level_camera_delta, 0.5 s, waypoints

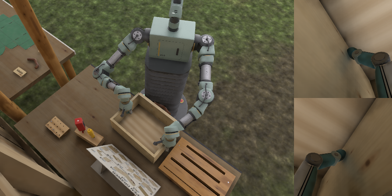R -113 1324 683, 3 100 -3, -75 4 66, 21, tips 0 -2 144, 14 22 149, -15 22 150. L 158 1333 445, -1 100 0, -75 -1 67, 7, tips 0 16 146, 4 -8 143, -5 -8 142. Base. Camera 2141, 2 86 52, 100 -2 0

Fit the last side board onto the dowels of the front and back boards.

R500501500501500501485t500526478i496475495m504476495 L500502498500500500541t500458466i465526454m535526457 B500501501
